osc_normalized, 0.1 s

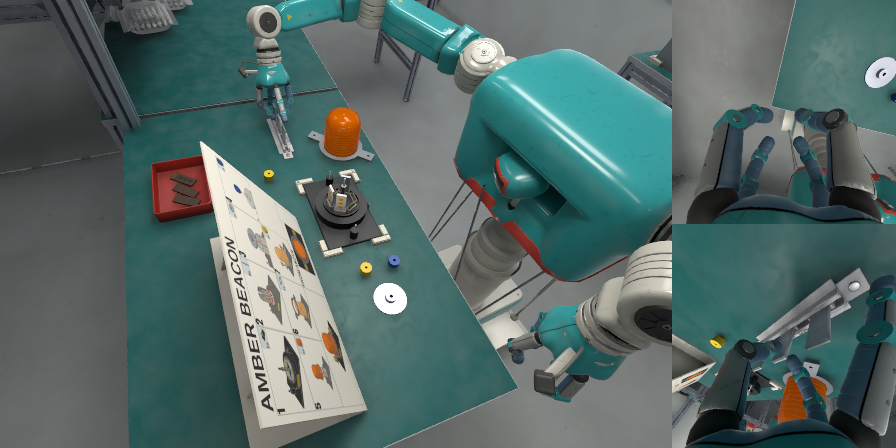R 505 -481 813, 4 39 -92, -100 10 0, 11, tips 0 -12 123, 96 0 108, 0 12 123, -95 0 110. L 400 289 931, -1 1 -100, 81 -58 -1, 36, tips 0 25 123, 25 0 123, 0 -25 123, -25 0 123. Camera 733 271 1398, -30 -51 -81, -90 42 7

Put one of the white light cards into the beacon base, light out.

[0.000, 0.000, 0.000, 0.000, 0.000, 0.000, 0.91, 0.000, 0.024, 0.000, 0.000, 0.000, 0.000, 0.000, -0.032, 0.000, 0.000, 0.000, 0.000, 0.000, 0.000, 0.000, 0.000, 0.000, 0.000, 0.43, 0.000, 0.000, 0.000, 0.000, 0.000, 0.000, 0.000, 0.000, 0.000, 0.000, 0.000, 0.000]
